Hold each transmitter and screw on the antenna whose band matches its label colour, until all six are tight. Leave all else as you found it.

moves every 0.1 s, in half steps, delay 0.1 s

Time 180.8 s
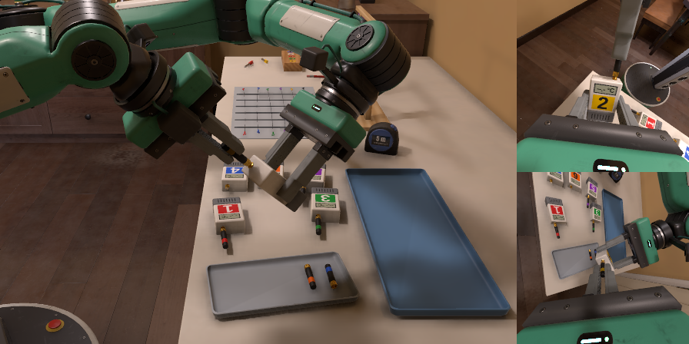C527 R493566399562571534576435499008e371553363 L504580402438571466452500588049e493542502

R498498502572584537500
R496498500572584537500
R496496500572582537500
R498498500572584537500
R498498502572584537500
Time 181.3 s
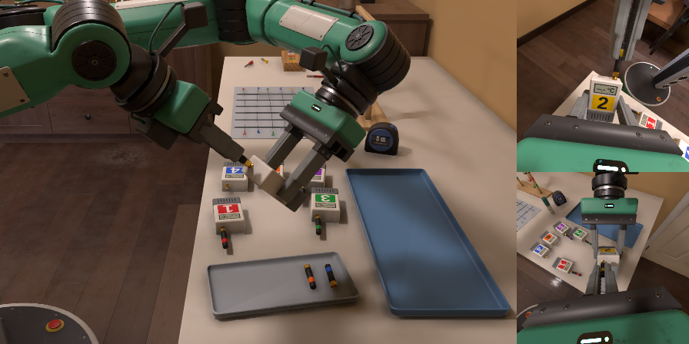C527 R493566399561571534552496415008e371552363 L504580402438571466452500588049e493542502

R498498500572584537500
R498498500572584539500
R498498500572582539500
R498498500570582539500
R498498500572584539500
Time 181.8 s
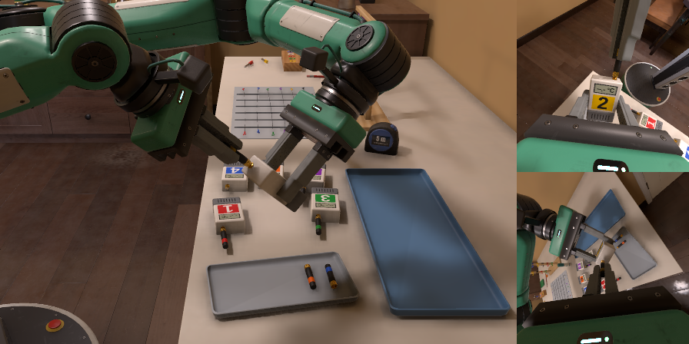C527 R493566399561571535462565435008e371552363 L504580402438571466452500588049e493542502

R498498500572584539500
R498498500570584539500
R498498502570584539500
R498498502572584539500
R498498500572584539500
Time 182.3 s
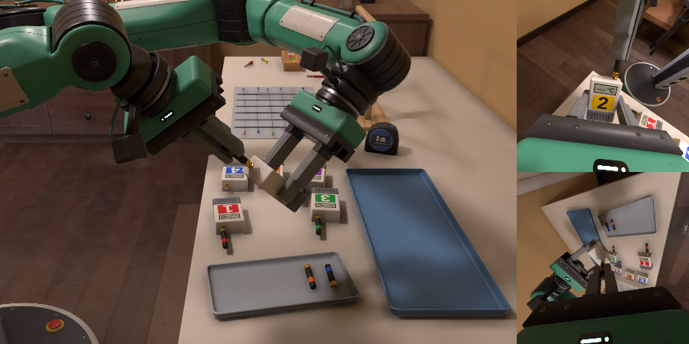C527 R493566399562571534421558522008e371552362 L504580402438571466452500588049e493542502

R498496500572582539500
R498496500566576535500
R498498500541548522500
R496498500514518507500
hold
